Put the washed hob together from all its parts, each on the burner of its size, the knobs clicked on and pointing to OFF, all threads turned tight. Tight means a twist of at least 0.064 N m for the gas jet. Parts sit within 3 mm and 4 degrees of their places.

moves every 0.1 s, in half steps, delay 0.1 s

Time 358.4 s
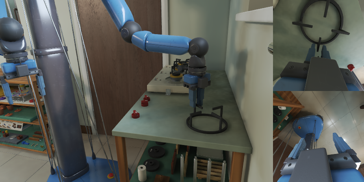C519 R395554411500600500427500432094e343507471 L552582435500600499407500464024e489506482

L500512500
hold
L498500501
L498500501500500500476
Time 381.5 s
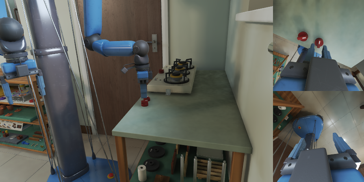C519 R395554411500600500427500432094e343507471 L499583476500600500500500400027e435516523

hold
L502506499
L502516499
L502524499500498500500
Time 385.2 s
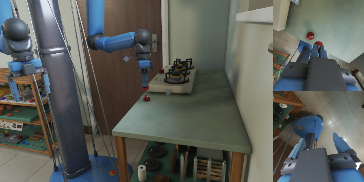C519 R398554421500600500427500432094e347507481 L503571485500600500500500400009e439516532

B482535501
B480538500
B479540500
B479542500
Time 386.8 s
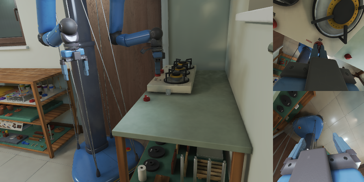C519 R420554478500600500427500432094e367507537 L524571542500600499501499400009e459516589

L499498496500504500500
L502496496500510500500
L507494500500518500500
L510494500500524500500
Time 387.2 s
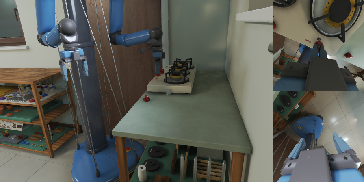C519 R419554477500600500427500432094e367507537 L524571541500600500495500400009e459516589

L510492497500526500500
L509492496500526500500
L506494495500522500500
L505496496500516500500
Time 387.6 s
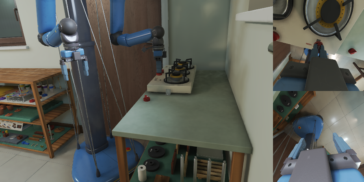C519 R419554478500600500427500432094e367507537 L526569541500600499474500403009e461517587

L503496498500510500500
L502498499500508500500
L503498500
L503498500500502500500
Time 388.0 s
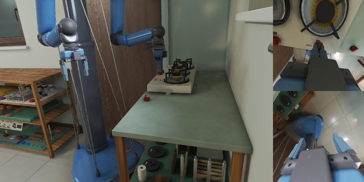C519 R419554477500600500427500432094e367507537 L527569540500600500468500405009e462517587

hold
hold
L490504503
L480508507
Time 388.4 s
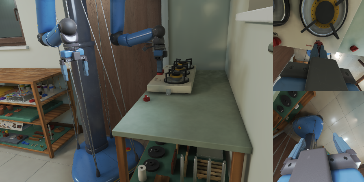C519 R419554477500600500427500432094e367507537 L527569540500600500468500405009e462517586

L474510512
L468512514
L475512510
L486512505
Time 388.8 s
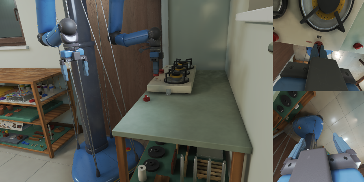C519 R419554478500600500427500432094e367507537 L520572543500600499468500405009e457515591

L494512502
L500514500
L502512499
L500510500
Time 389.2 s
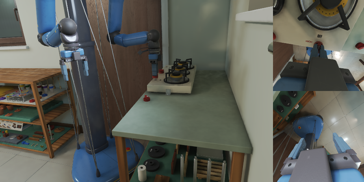C519 R419554477500600500427500432094e367507537 L520575543500600500468500405009e456515592

hold
hold
L497502500501502502500
hold
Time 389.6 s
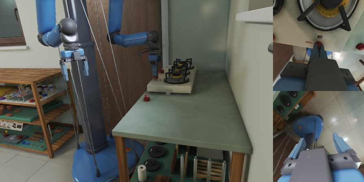C519 R419554478500600500427500432094e367507537 L520575543500600500467500405009e456515592

hold
L497506500
L497514500
L497520500
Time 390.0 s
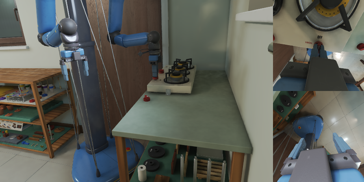C519 R419554478500600500427500432094e367507537 L520576543500600500467500406009e456515592

L497522500
L497524500
L497530500
hold
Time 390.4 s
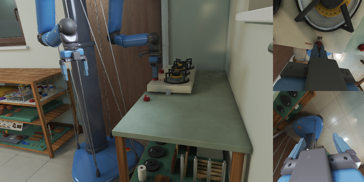C519 R419554478500600500427500432094e367506537 L520578543500600500467500406009e457515591

hold
L497522500
L497514500
L497504500
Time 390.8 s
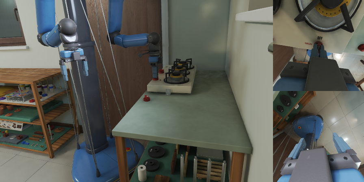C519 R419554478500600500427500432094e367507537 L520578543500600500467500406009e457515591

L497496500
hold
L496494498
hold
hold
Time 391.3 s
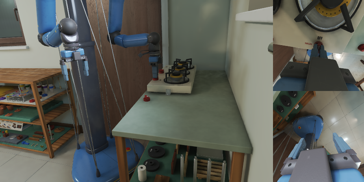C519 R420554478500600500427500432094e367507537 L520578543500600500467500406009e456515592

L497496500
L497498500500500500512
hold
hold
hold
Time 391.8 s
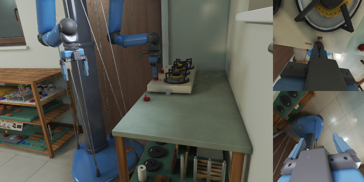C519 R419554477500600500427500432094e367507537 L520578543500600500467500406009e456515592

hold
hold
hold
hold
hold
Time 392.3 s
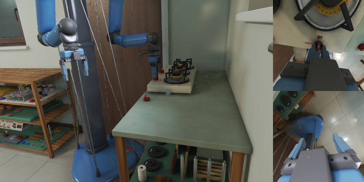C519 R419554477500600500427500432094e367507537 L520577543500600500467500406021e456515592

hold
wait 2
L499488498
L499476496
L496474491500502500500
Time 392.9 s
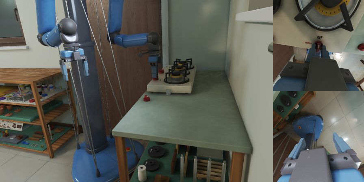C519 R419554478500600500427500432094e367507537 L520576543500600500467500406021e456515592

L495480484498506501506
L492490471500512503500
L485496456500520500500
L481502440500522500500
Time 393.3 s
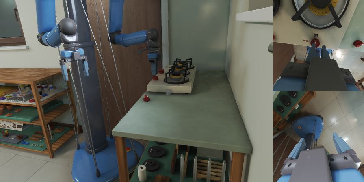C519 R419554478500600500427500432094e367507537 L518572539500600500462500407021e459516592

L478506432500522500500
L479506441500522500500
L484506455500522500500
L483508450498528501500
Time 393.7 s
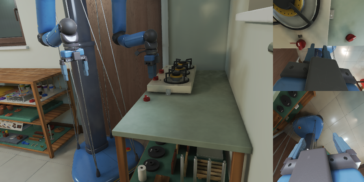C519 R419554477500600500427500432094e367507537 L514573526500600501447501415027e466517590

L480512438498534501500
L477514428500536500500
L474516420500536500500
L475516422498534501500
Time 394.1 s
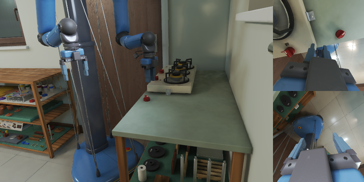C519 R419554478500600500427500432094e367507537 L510576512500600500428501431027e473518583

L478514429498532501500
L481510447498528501500
L487508465500524500500
L491510474500514500500
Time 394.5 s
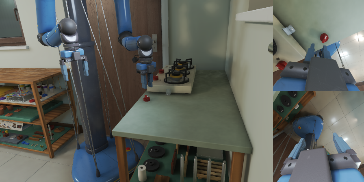C519 R419554477500600500427500432094e367507537 L505579497500600500413500450027e477519572

L492512476498506501500
L494516482
L497516490
L499510496
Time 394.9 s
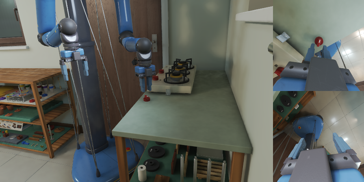C519 R419554478500600500427500432094e367507537 L503582492500600500410500457027e479518568

hold
hold
hold
L500508503500504500500
L500516503500506500500
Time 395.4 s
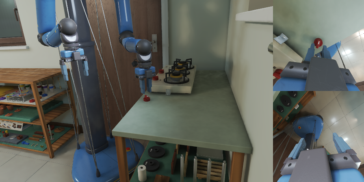C519 R419554478500600500427500432094e367507537 L503583491500600500410500457027e479518567

L501524502500506500500
L501528502
L500524500499502498500
L500518500
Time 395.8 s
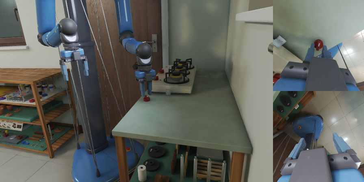C519 R419554477500600500427500432094e367507537 L503588492500600500408500460027e479518567

L498510501
hold
L500500500
L500500500500500500472
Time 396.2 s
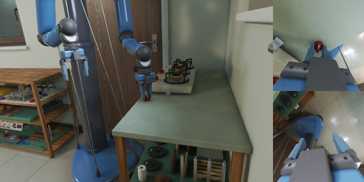C519 R419554477500600500427500432094e367507537 L503591492500600500408500461027e479518567

hold
hold
hold
hold
hold
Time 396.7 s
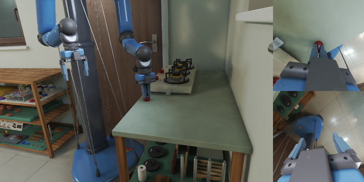C519 R419554477500600500427500432094e367507537 L503591492500600500408500461009e479518567

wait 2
L502488503
L507474510501500502500
L518462521501496502500
L529454536500492500500
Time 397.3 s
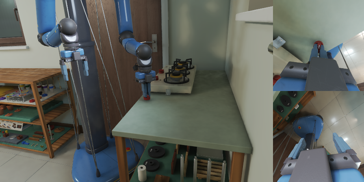C519 R419554477500600500427500432094e367507537 L504587493500600500408500460009e479518569

L541446549502490499500
L548440559502488499500
L552438564500486500500
L553438566500486500500
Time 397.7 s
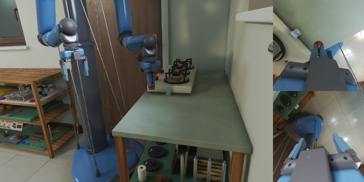C519 R419554478500600500427500432094e367507537 L513575505500600500412500453009e476519576

L553444570503486500500
L554452574503486500500
L553462580502484499500
L554472584502482499500
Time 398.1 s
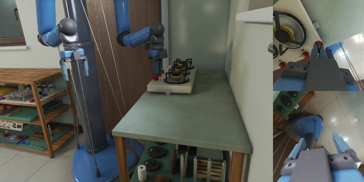C519 R419554477500600500427500432094e367507537 L524564518499600500417499445009e474519579

L552484588502482499500
L552494591502484499500
L548498593502484499500
L547500595502482499500
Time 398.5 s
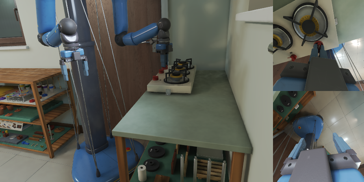C519 R419554478500600500427500432094e367507537 L535560538499600499425499434009e470518580

L544502597502482499500
L539502598502482499500
L537500599502482499500
L534500601503482500500
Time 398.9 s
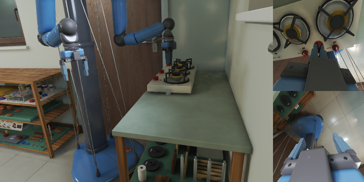C519 R419554477500600500427500432094e367507537 L544560559500600499434499425009e469518578

L530500602503482500500
L527502602502482499500
L525502603502482499500
L524500604503482500500
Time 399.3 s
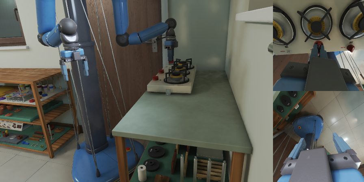C519 R419554477500600500427500432094e367507537 L551560584500600499447499415009e475519576

L518500606503482500500
L514502604502484499500
L511508601502484499500
L510512595503484500500
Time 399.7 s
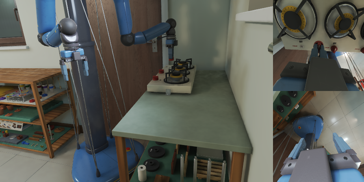C519 R419554478500600500427500432094e367507537 L555560607500600499458499409009e483518579

L505518578501488502500
L503524562500490500500
L502526540502494499500
L501524522
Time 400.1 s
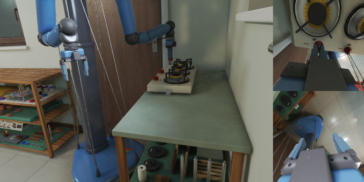C519 R419554478500600500427500432094e367507537 L556565622499600499467499406009e488518583

L500520510
L501514504
L500506500500498500500
hold
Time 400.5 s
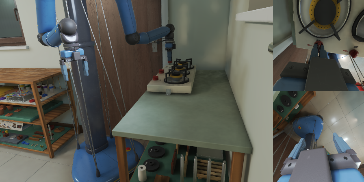C519 R419554477500600500427500432094e367507537 L556569625500600500467500406009e488518584

hold
L492504503
L482508506
L473510510
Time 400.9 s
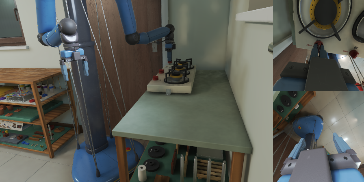C519 R419554478500600500427500432094e367507537 L555569625500600500468500405009e486518583

L467512512
L474514509
L486514505
L494514502
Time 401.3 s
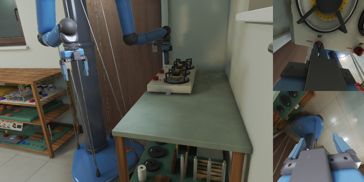C519 R419554478500600500427500432094e367507537 L549572627500600500468500405009e484518582

L498512501
L500510500
L500510500
hold
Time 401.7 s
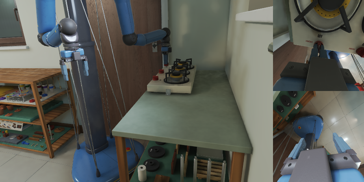C519 R419554478500600500427500432094e367507537 L548575627500600500468500405009e483518581

hold
hold
L500508500
L500516500
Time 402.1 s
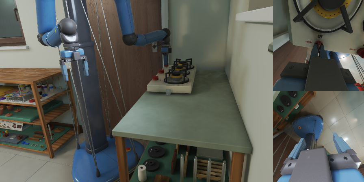C519 R419554478500600500427500432094e367507537 L548575627500600500468500405009e483518581

L500518500
L500518500
L499526498
L499532498
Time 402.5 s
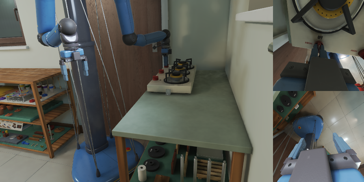C519 R419554477500600500427500432094e367506537 L548578627500600500468500405009e483518582

hold
hold
L499522498
L499514498
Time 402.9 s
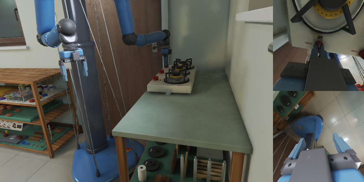C519 R419554477500600500427500432094e367506537 L548578627500600501468501405009e483518582

L500504500
L500496500
hold
L500494500
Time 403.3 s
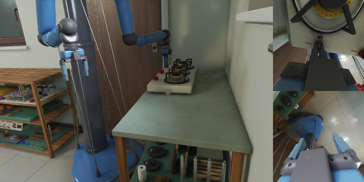C519 R419554478500600500427500432094e367507537 L548578627500600500468500405009e483518581

hold
hold
L500496500
L500498500500500500512
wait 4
